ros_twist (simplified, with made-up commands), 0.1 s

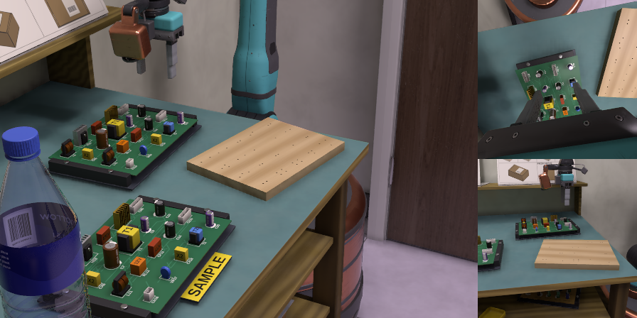R 512 82 990, 1 0 -100, -20 98 0, 60. Camera 1655 1109 1582, -72 -52 -46, -58 82 -2

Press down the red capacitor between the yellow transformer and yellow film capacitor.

twist: {linear: {x: -0.140, y: -0.018, z: 0.017}, angular: {x: 0.00, y: 0.00, z: 0.00}}
gripper: {position: 0.060}
